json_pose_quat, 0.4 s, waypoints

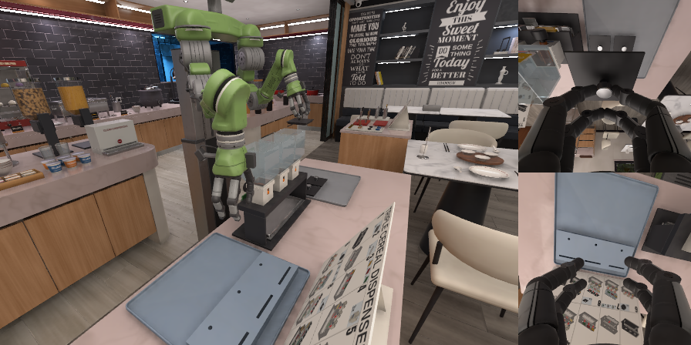R 542 -581 271, 0 0 -100, -24 97 0, 58, tips 19 -37 146, 18 37 147, -18 37 146, -18 -37 147. L 442 72 380, 39 1 -92, 0 100 1, 16, tips 19 15 145, 18 -17 145, -18 -5 141, -18 5 141. Base. Camera 850 -953 559, -50 77 -39, 85 53 -3
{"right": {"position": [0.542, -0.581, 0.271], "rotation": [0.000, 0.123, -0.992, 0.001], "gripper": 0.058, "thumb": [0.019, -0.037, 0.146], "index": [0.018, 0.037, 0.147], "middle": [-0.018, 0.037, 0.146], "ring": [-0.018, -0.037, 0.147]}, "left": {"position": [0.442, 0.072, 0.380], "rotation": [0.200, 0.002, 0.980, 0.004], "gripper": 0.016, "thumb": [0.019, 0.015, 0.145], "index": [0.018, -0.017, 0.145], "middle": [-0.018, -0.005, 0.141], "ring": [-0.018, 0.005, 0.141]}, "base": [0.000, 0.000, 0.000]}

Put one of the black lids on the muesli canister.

{"right": {"position": [0.542, -0.582, 0.271], "index": [0.018, 0.038, 0.146]}, "left": {"position": [0.443, -0.077, 0.402], "rotation": [0.199, 0.003, 0.980, 0.000], "gripper": 0.003, "thumb": [0.019, -0.013, 0.128], "index": [0.018, 0.025, 0.119], "middle": [-0.018, 0.023, 0.123], "ring": [-0.018, -0.022, 0.122]}}
